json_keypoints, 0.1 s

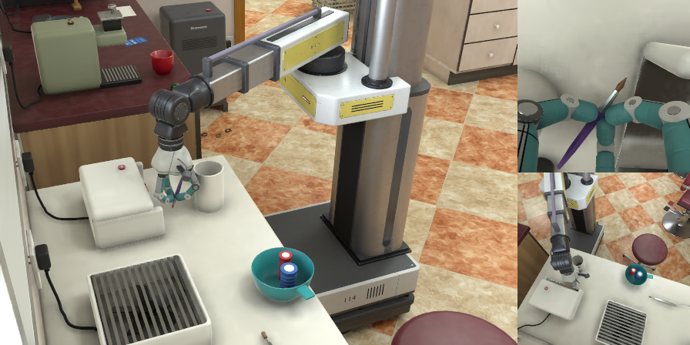R 609 343 48, 4 3 -100, 92 -39 2, 5, tips 0 -15 133, 9 5 131, -5 5 132. Camera 883 1576 929, -32 -78 -54, -93 37 1
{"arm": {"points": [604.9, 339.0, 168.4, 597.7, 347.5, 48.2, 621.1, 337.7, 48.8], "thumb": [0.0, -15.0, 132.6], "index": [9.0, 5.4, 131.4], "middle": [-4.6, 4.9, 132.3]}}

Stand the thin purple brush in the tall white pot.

{"arm": {"points": [605.1, 339.3, 196.2, 600.2, 346.6, 76.2, 618.6, 338.8, 76.6], "thumb": [0.0, -11.5, 130.9], "index": [7.0, 3.5, 129.9], "middle": [-2.4, 1.3, 129.6]}}
